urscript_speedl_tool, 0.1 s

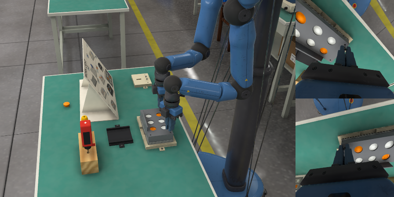R 76 1004 1441, 0 100 0, 20 0 -98, 8. L 109 991 1253, 0 100 1, 67 1 -74, 8. Base. Camera 1089, 1 56 83, 100 -1 0

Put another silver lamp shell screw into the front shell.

speedl(in_tool([0.000, 0.000, 0.012, 0.00, 0.00, 0.00]), a=5) # right
rq_move(255) # right
speedl(in_tool([0.000, 0.000, 0.000, 0.00, 0.00, 0.00]), a=5) # left
rq_move(254) # left
set_base([0.000, 0.000, 0.00])
